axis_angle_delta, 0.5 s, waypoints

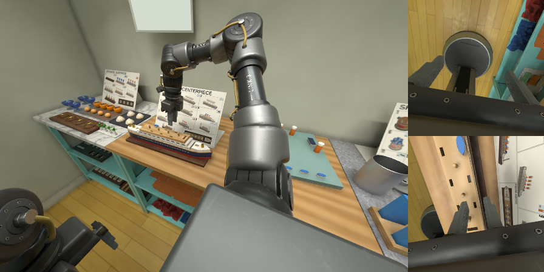R 495 -532 160, 17 1 -99, 8 -100 0, 28. L 316 -21 127, 0 0 -100, 0 -100 0, 110. Base. Head -63 35. Camera 90 -79 490, 37 -73 -58, -89 -45 0

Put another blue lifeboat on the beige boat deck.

right position: -19.1 -2.6 -3.6; rotation: 0.10 0.13 0.99 2.3
left position: 0.0 0.0 0.0; rotation: -0.35 -0.93 0.13 0.1
base: 0.0 0.0 0.0
